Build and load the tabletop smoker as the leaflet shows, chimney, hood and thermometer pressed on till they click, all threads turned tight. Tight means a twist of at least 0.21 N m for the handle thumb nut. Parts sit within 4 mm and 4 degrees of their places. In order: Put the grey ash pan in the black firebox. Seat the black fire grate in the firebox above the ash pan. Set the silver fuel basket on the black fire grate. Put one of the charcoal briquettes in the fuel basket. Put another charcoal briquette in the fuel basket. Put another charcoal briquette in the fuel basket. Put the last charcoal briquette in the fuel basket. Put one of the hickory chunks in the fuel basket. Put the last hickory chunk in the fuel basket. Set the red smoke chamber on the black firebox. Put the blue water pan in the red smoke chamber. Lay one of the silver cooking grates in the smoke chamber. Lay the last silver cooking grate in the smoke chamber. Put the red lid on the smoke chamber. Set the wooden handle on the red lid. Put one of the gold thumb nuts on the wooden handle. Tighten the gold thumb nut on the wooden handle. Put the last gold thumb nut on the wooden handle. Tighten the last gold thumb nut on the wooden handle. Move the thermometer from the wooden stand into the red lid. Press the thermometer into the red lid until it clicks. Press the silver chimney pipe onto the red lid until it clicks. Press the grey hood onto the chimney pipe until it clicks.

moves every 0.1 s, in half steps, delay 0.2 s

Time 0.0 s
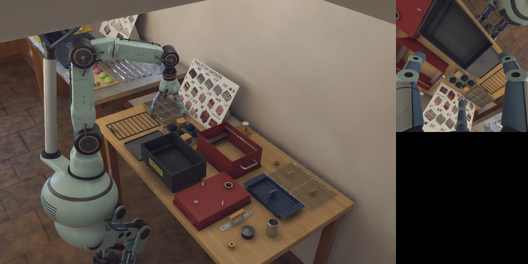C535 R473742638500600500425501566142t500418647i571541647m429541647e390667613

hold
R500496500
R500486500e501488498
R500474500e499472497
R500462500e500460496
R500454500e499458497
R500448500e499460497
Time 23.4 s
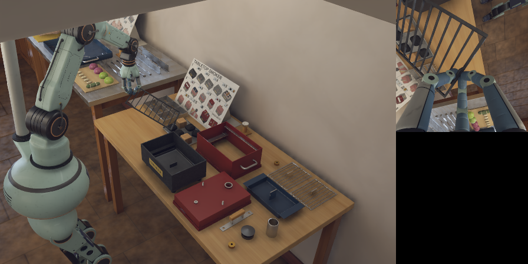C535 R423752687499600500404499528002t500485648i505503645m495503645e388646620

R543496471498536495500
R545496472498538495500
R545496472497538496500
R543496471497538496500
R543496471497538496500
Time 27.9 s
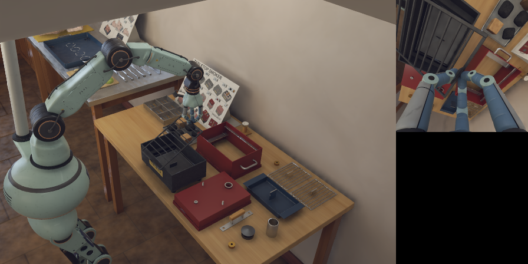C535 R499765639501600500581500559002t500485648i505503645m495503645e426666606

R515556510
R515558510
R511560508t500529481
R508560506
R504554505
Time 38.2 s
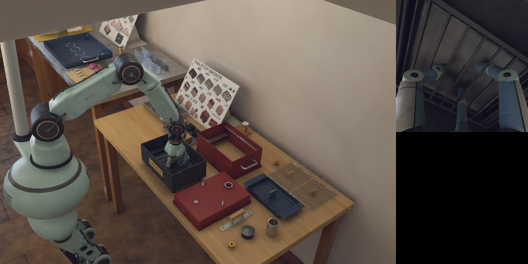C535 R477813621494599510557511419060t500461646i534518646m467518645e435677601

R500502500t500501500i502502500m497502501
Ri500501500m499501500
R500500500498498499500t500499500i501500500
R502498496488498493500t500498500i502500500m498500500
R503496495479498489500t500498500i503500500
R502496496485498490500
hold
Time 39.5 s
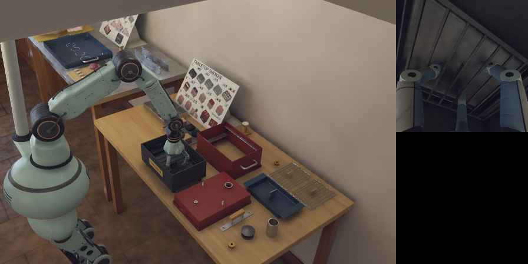C535 R477812620500600499559499419070t500455646i538520646m464521646e433676605

R502492501t500497501i503503501m496503501
R500486500t500500501
R500478500i500501500
R500474500
R500466500
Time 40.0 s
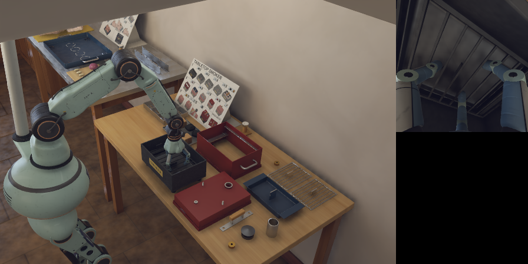C535 R478809621501600500559499419083t500450647i544525647m458525647e432674604

R500462500
R498476499
R500492500
hold
hold
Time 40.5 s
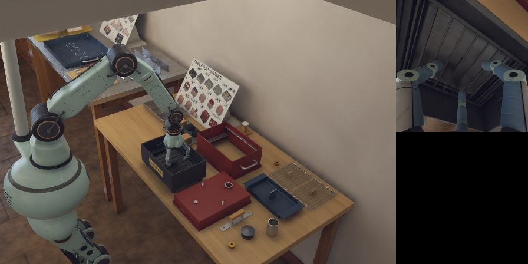C535 R477803620500600500559499419083t500450647i543525647m458525647e430669603

R500480500
R500456500
R500434500
R498424499
R500428500
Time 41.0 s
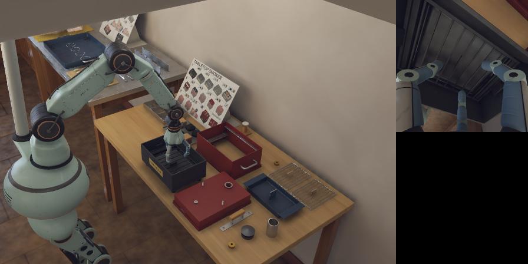C535 R478794621501600500559499419083t500450647i543525647m458525647e426664602

R500448500
R500472500
hold
hold
hold
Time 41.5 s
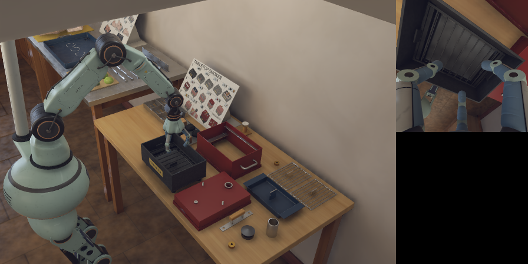C535 R477783620500600499559499419083t500450647i543525647m458525647e421657599

B502502500
B505506500
B510512500
B516519500
B521526500
B524530500
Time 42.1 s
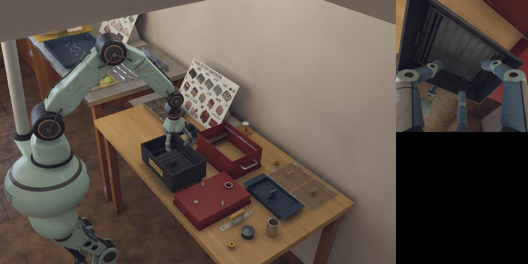C535 R478782625500600500559500419083t500450647i543525647m458525647e421657606

B527532500
B528533499
B528534499
R500500500 B527533500
B526531500
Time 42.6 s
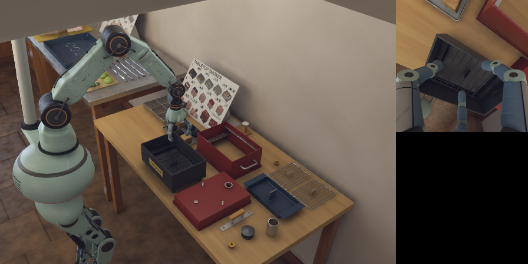C535 R479783647500600499559499419083t500450647i543525647m458525647e422657628

B522527500
B518522500
B513516500
B508509500
hold
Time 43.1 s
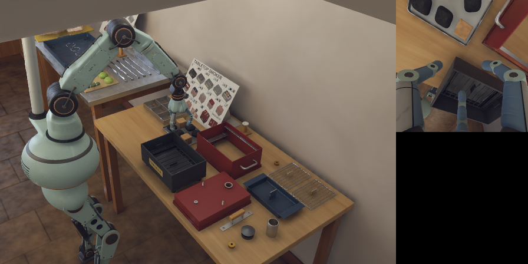C535 R480783666500600499559499419083t500450647i543525647m458525647e423657646

hold
hold
hold
hold
hold
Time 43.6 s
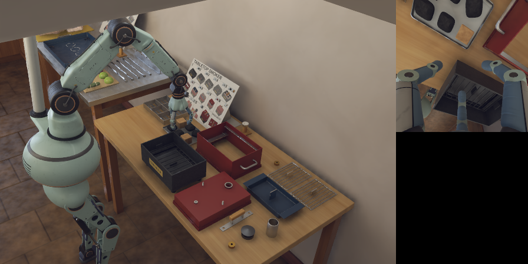C535 R480783667500600500559499419083t500450647i543525647m458525647e423657646

hold
R494506524500488500500t500504500i497498500m503498500
R487514554500474500500t500512500i490494500m510494500
R479522586500458500500t500512500i490494500m510494500
R474526608500446500500t500512500i490494500m510494500
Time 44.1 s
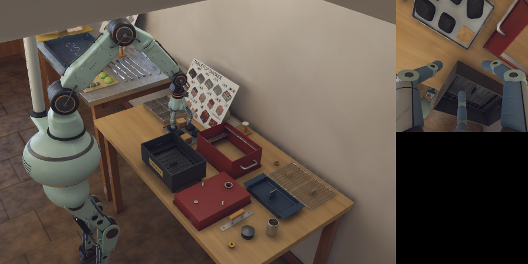C535 R479783671500600499564499423080t500452647i542524647m459524647e423658649

R471528618500442500500t500513500i490494500m511494500
R469530622502440501500t500513500i490494500m511494500
R468532623502440501500t500513500i489494500m511494500
R470532624502440501500t500506500i489494500m510494500
R470532624502438501500t500506500i495498500m505497500
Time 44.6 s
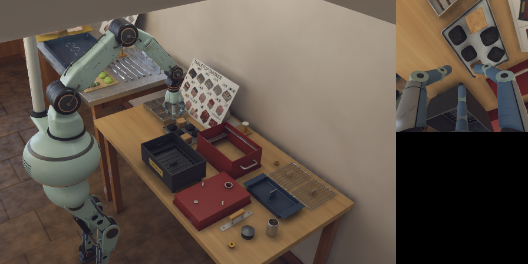C535 R471791701500600499593500464041t500473647i527515647m475515647e421668667

R468530623503438499500i495497500m504497500
R468530623503440499500t500504499i497498499m504498499
R471530623502440501500t500507497i491495496m509495496
R472530621502440501500t500500499i499499500m501500500
R471528614503444499500t500498501m498501501
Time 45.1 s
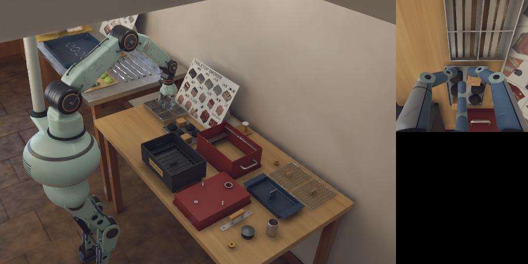C535 R462799734500600499598500520022t500482647i517510646m484509647e417685685

R474524595503454499500
R483518566503468499500
R493510535502482501500
hold
R502500501
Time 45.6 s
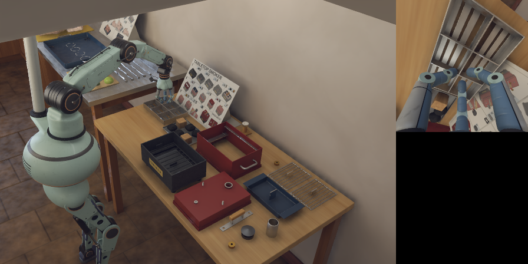C535 R456805759500600499581500558022t500481647i517509647m484510647e413703695

hold
R500502500
R504518502501500498500
R507536504
R505546503
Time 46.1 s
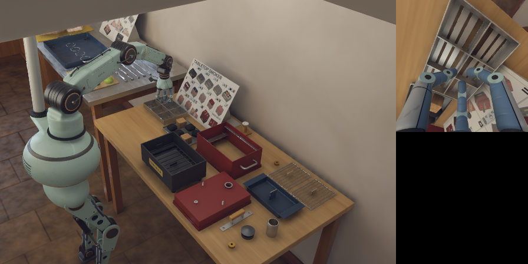C535 R456807759500600500581500559022t500481647i517509647m484510647e413704695

R504544502
R503528499
hold
R500500500
hold
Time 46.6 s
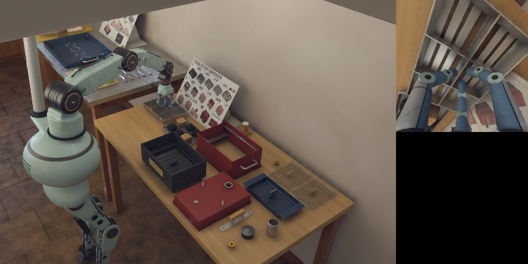C535 R457815760501600500581500559022t500481647i517509647m484510647e414712696

R500502500t500506500i496498500m504497500
R500510500
R500516500t500506500i495498500m505497500
R500512500t500506500i495497500m505497500
Rt500501499i496497500m505497500
Rt500500499i495497500m505497500
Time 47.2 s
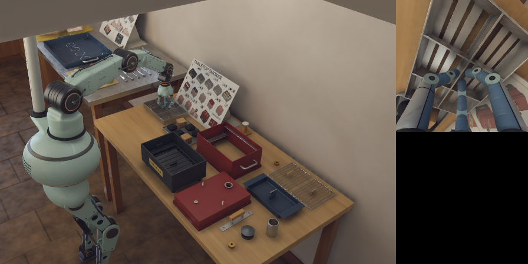C535 R457818760500600500581500559011t500487648i512507647m489506647e414714696

Ri495497500m505497500
Ri495497500m505497500
Rt500505497i494497496m507496496
Rt500516491i482490486m519489485
Rt500525485i471484474m529484473
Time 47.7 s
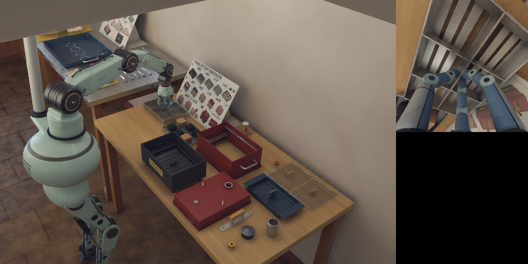C535 R457818760501600500581500559003t500487647i507504647m494503648e414714696

Rt500527483i469483470m531482469
Ri470483471
hold
Ri470483472
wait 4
R498496499
R499494497
hold
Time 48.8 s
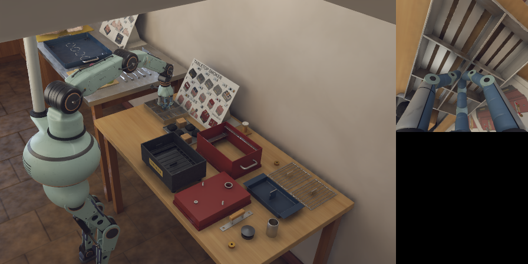C535 R457818760501600500581500559000t500490645i505503645m495503646e414714696

hold
R500498500
R500496500
R500484500
R500466500
R500436496
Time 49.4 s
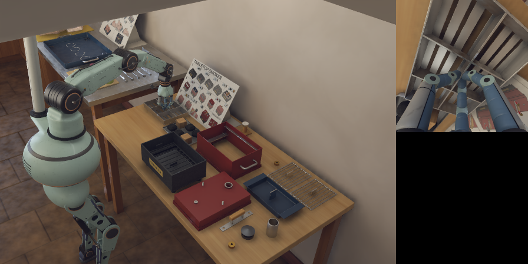C535 R457817759501600500581500559000t500490645i505503645m495503646e414712696

R501410489
R503394472
R505392453
R508404430
R511424411
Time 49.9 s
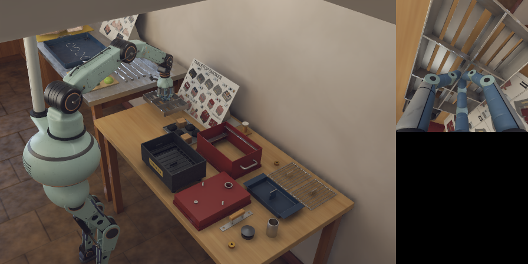C535 R458797755501600500580499559000t500490645i505503645m495503646e413690691

R514448394
R516466386
R516480381
R517488380
R514490380
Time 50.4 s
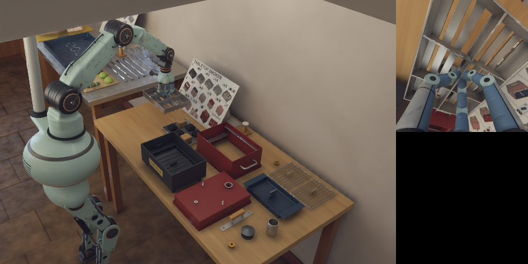C535 R462782729501600501580499559000t500490645i505503645m495503646e414667674

R515490379
R515490379
R517492380
R515492383
R516490381
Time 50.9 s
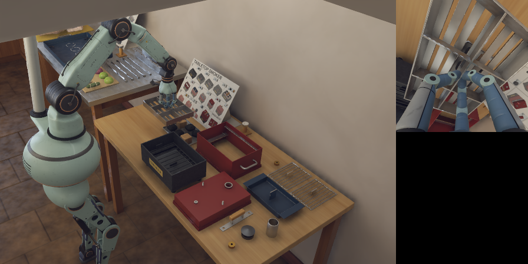C535 R466780697501600501580499559000t500490645i505503645m495503646e416656658

R517490380
R517492380
R514492380
R516490381
R516490381
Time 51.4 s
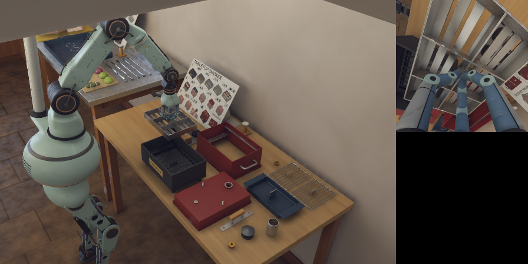C535 R471779664500600501580499559000t500490645i505503645m495503646e417650642

R516492381
R516492381
R516494389
R511512420
R507528456
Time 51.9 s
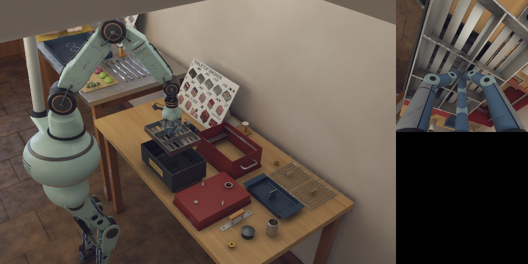C535 R475777632500600501580499559000t500490645i505503645m495503646e419648627

R504522484
hold
hold
hold
R500498500
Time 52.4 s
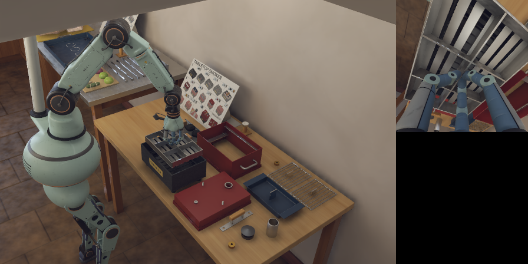C535 R477781623500600500580500559000t500490645i505503645m495503646e422650625

hold
R500500500
R500500500
hold
hold
R497518501498502499500
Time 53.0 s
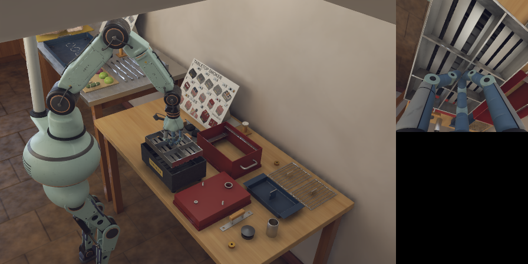C535 R477782623500600500580500559000t500490645i505503645m495503646e422651625

R495538502499502497500
R496554503499500497500
R497562501
R497560501
R500552500
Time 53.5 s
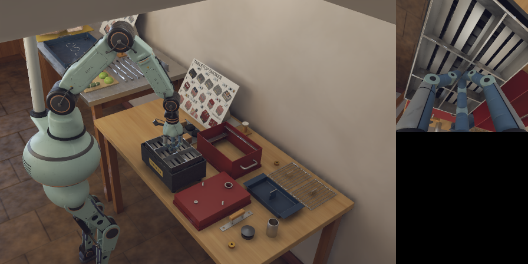C535 R476793624502600499581499559000t500490645i505503645m495503646e428657626

R500534500
R500522500
R500508500
Rm530482471
hold
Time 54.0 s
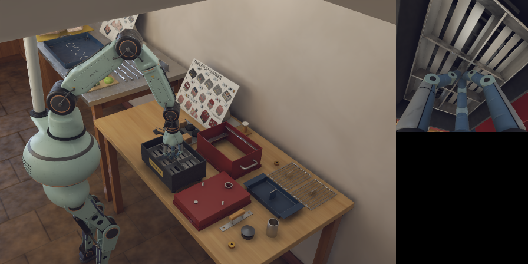C535 R476802624502600499581499559000t500490645i505503645m496503646e434663626

hold
R500502500t500513493i483490488m517490487
Rt500499500i499500500m501500500
Rt500498500i502501500m498501500
Rt500496500i503502500m497502500
Rt500496499i503501499m497501499
Rt500497500
R500496500t500501500
